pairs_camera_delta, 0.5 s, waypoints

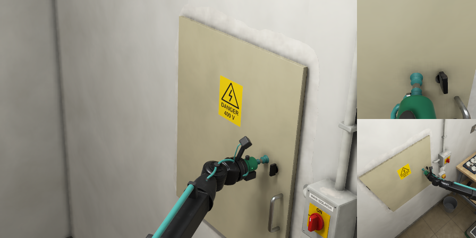R 256 113 1700, 84 -22 50, 54 35 -76, 40. Camera 2143, 1 -91 -41

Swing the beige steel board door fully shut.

position x=-1 y=+8 z=-30 rotation rx=+0.1 ry=+0.0 rz=+0.1
